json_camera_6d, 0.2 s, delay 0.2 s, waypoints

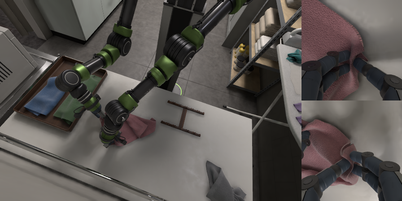R -252 72 737, 6 51 86, -80 -49 34, 0, tips 0 -11 145, 12 6 147, -12 5 147. L -189 198 741, -8 46 88, -56 71 -42, 3, tips 0 11 146, 12 -10 147, -12 -9 147. Base. Camera 1628, 9 -48 -87
{"right": {"position": [-0.252, 0.072, 0.737], "rotation": [-0.595, 0.709, -0.378, -0.802, -0.490, 0.342], "gripper": 0.000, "thumb": [0.000, -0.011, 0.145], "index": [0.012, 0.006, 0.147], "middle": [-0.012, 0.005, 0.147]}, "left": {"position": [-0.189, 0.198, 0.741], "rotation": [0.827, 0.526, -0.199, -0.557, 0.715, -0.424], "gripper": 0.003, "thumb": [0.000, 0.011, 0.146], "index": [0.012, -0.010, 0.147], "middle": [-0.012, -0.009, 0.147]}, "base": [0.000, 0.000, 0.000]}

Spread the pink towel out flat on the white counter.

{"right": {"position": [-0.251, 0.070, 0.733], "rotation": [-0.593, 0.711, -0.378, -0.804, -0.496, 0.327], "gripper": 0.000, "thumb": [0.000, 0.004, 0.138], "index": [0.012, -0.007, 0.141], "middle": [-0.012, -0.007, 0.141]}, "left": {"position": [-0.184, 0.192, 0.736], "rotation": [0.827, 0.525, -0.200, -0.557, 0.716, -0.422], "gripper": 0.000, "thumb": [0.000, -0.008, 0.137], "index": [0.012, 0.003, 0.141], "middle": [-0.012, 0.005, 0.141]}, "base": [0.000, 0.000, 0.000]}
